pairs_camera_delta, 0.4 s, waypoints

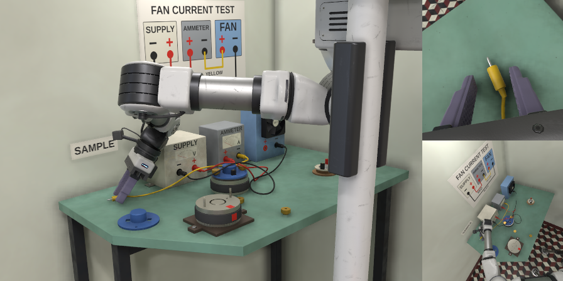R -236 141 1209, -52 85 3, -30 -22 93, 40. Base. Camera 435, -3 -97 -24

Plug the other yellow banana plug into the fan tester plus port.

position x=+0 y=+2 z=+1 rotation rx=+0.0 ry=+0.0 rz=-0.1 grip=-40
